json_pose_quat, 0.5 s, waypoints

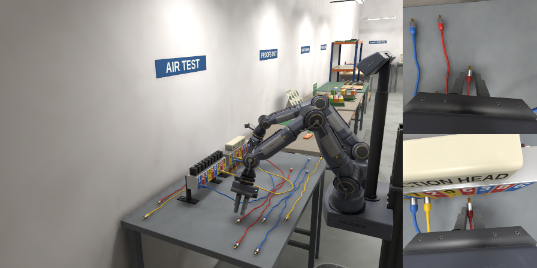R 638 -52 108, 43 0 -90, 0 -100 0, 13. L 450 520 50, 8 41 -91, 98 -20 -1, 24. Base. Camera -42 1629 746, 50 -82 -27, -86 -51 -4
{"right": {"position": [0.638, -0.052, 0.108], "rotation": [0.002, -0.976, 0.001, -0.218], "gripper": 0.013}, "left": {"position": [0.450, 0.520, 0.050], "rotation": [0.138, -0.757, -0.617, -0.165], "gripper": 0.024}, "base": [0.000, 0.000, 0.000]}

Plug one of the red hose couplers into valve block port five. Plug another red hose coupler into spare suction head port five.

{"right": {"position": [0.638, -0.053, 0.108], "rotation": [0.001, -0.976, 0.001, -0.218], "gripper": 0.000}, "left": {"position": [0.450, 0.520, 0.013]}}
